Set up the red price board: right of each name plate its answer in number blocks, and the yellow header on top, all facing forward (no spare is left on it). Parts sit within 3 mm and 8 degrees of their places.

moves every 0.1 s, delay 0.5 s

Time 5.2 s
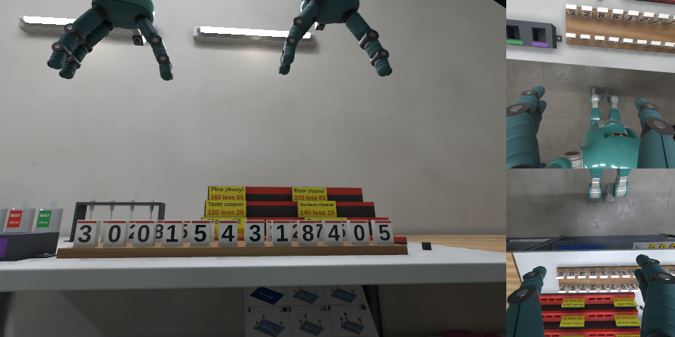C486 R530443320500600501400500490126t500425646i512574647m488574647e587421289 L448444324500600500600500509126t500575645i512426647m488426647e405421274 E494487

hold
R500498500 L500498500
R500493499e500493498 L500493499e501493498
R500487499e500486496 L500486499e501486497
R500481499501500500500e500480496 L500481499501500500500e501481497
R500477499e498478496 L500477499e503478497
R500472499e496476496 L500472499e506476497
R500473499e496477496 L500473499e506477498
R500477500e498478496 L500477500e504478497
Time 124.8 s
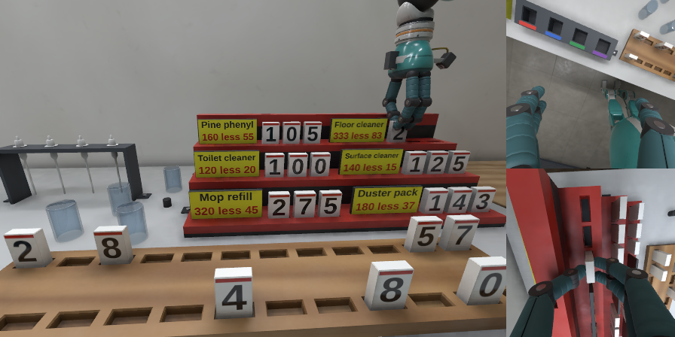C517 R576511368500600496504496400008t500486645i512512647m488512647e599452299 L402479257500600500594500535126t500575645i512426647m488426647e377433187 E479518

R495477486
R489486470t500499500m500502500
R484499455
R481509447m500501500
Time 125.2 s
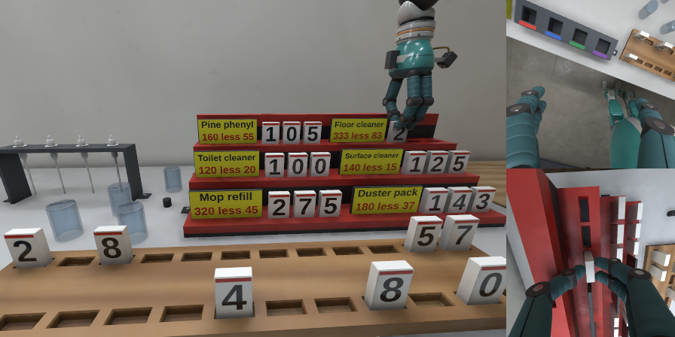C517 R576510367500600496504496400017t500482645i512516646m488516646e599451299 L402479257500600500594500535126t500575645i512426647m488426647e377433187 E479518

R480514445499500501500
R480519445
R480521447499499501500
R481525449
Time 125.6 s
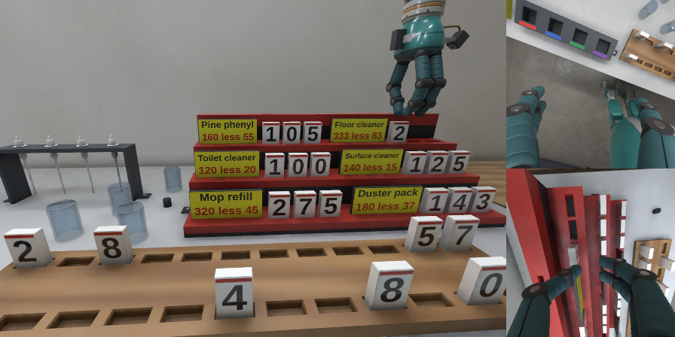C517 R572505355501600497504497400024t500479645i512520647m488520646e607447292 L402479257500600500594500535126t500575645i512426647m488426647e377433187 E479518

R483529452
R487533462e504502498
R491533473
R494528485
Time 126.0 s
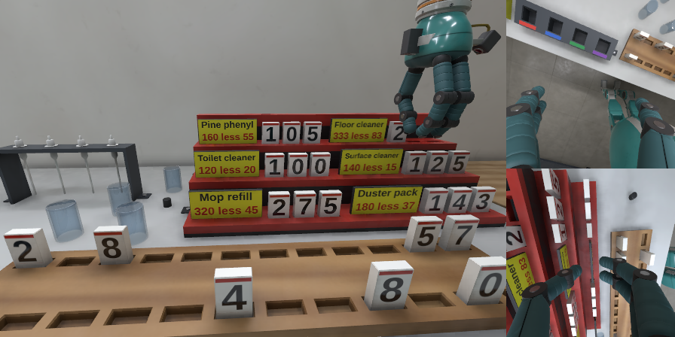C517 R563512332501600497505497400025t500479645i512521647m488520646e617447284 L402479257500600500594500535126t500575645i512426647m488426647e377433187 E479518

R498521494
R500512499
R500505500
hold
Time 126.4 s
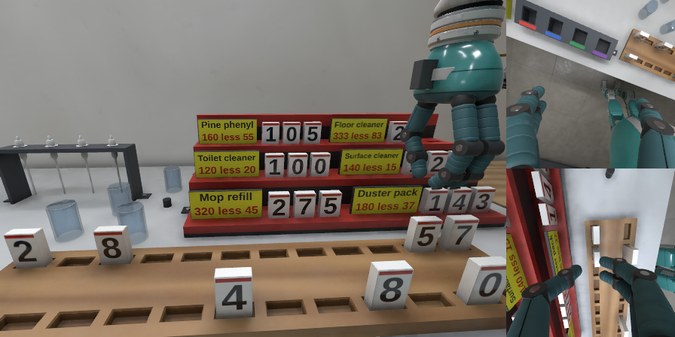C517 R557526315500600496505496400025t500479645i512521647m488520646e619448282 L402479257500600500594500535126t500575645i512426647m488426647e377433187 E479518

hold
R500507500t500503500i500496500m500497500
R500514500501500500500t500505500i500495500m500496500
R500514500i500495500m500496500
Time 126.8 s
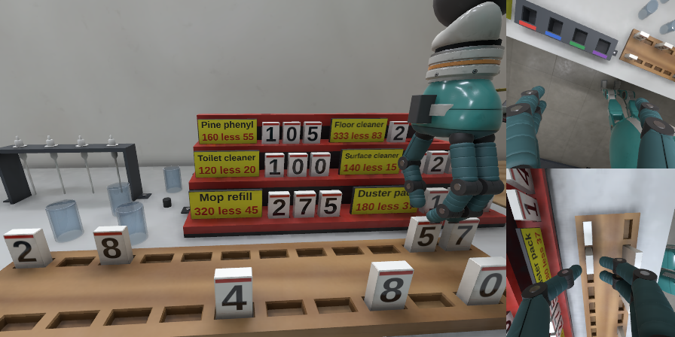C517 R556532314500600496505496400025t500479645i512521647m488520646e619450283 L402479257500600500594500535126t500575645i512426647m488426647e377433187 E479518

R500510500t500505500i500495500m500496500
R500506500t500505500i500495500m500496500
Rt500505500i500495500m500496500
Rt500505500i500495500m500495500
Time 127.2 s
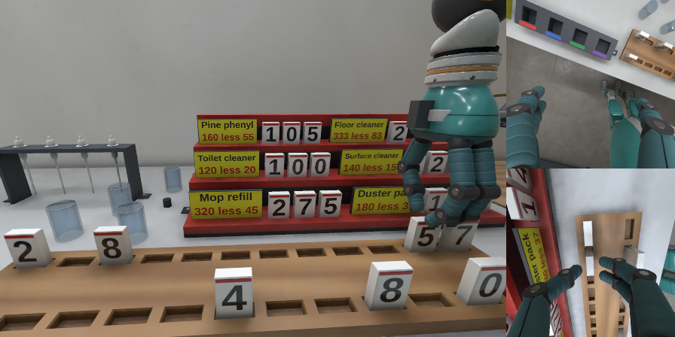C517 R556535314500600497505497400020t500481645i512518647m488518646e618451284 L402479257500600500594500535126t500575645i512426647m488426647e377433187 E479518

R500497500t500499500i500499500m500498500
R500488500t500505498i500496498m500497499
R501477502t500510495i500492496m500494497
R505463509t500514494i500490496m500491496
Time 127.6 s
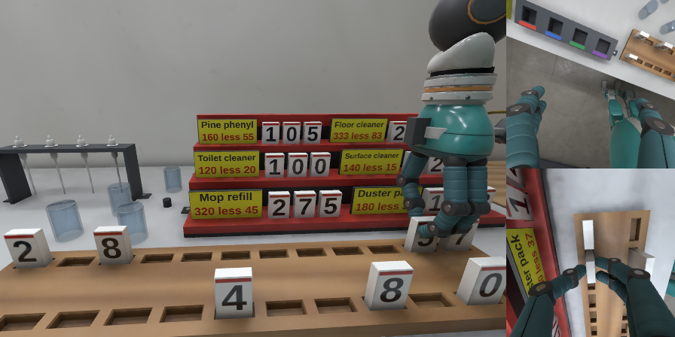C517 R556538314500600497505497400010t500486646i512513647m488514647e618452284 L402479257500600500594500535126t500575645i512426647m488426647e377433187 E479518

R510454518
R516455530i500490496
R521461540
R524468546e493494507
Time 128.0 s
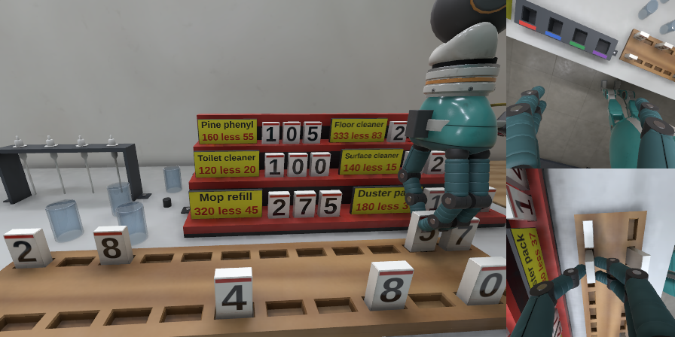C517 R556532314500600497505497400008t500487645i512512647m488513647e619450283 L402479257500600500594500535126t500575645i512426647m488426647e377433187 E479518

R526473549500500499500e489495511
R527477550e485497515
R528481551
R528481552
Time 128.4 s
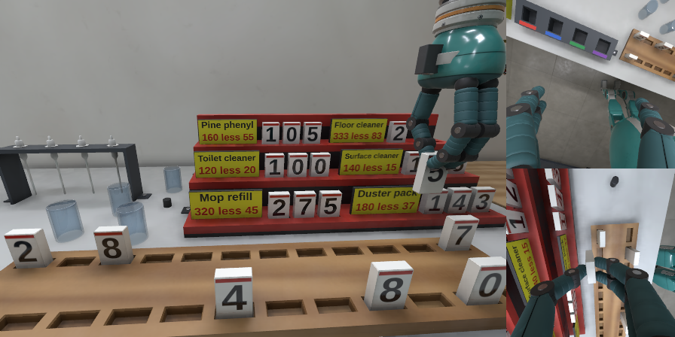C517 R563514326500600497505497400007t500488645i512512647m488512646e620447280 L402479257500600500594500535126t500575645i512426647m488426647e377433187 E479518

R528483550
R524493544
R520504537
R512514522
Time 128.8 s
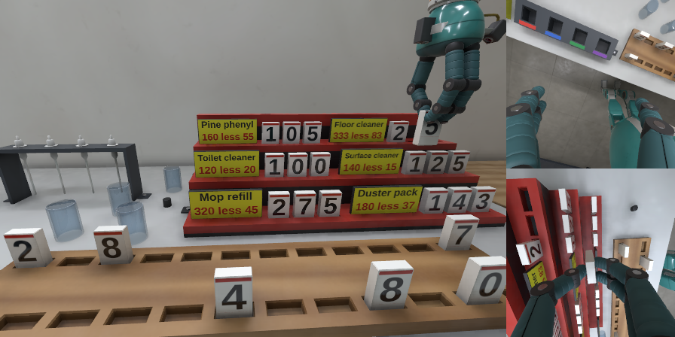C517 R575503348500600496505496400007t500488645i512512647m488512646e614446286 L402479257500600500594500535126t500575645i512426647m488426647e377433187 E479518

R505517509
R502512502
hold
hold
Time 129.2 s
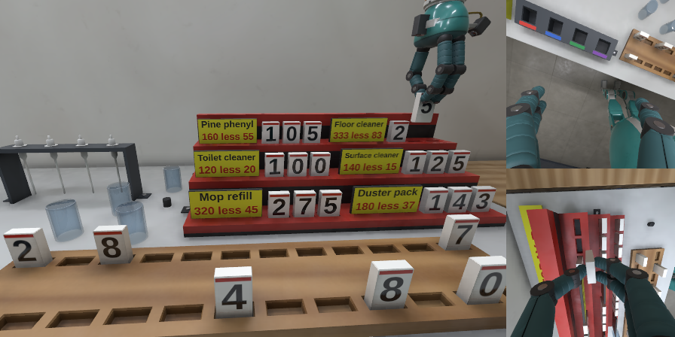C517 R585499366499600496505496400007t500488645i512512647m488512646e602448297 L402479257499600500594500535126t500575645i512426647m488426647e377433187 E479518

R500501500
hold
hold
R500506500499502500500
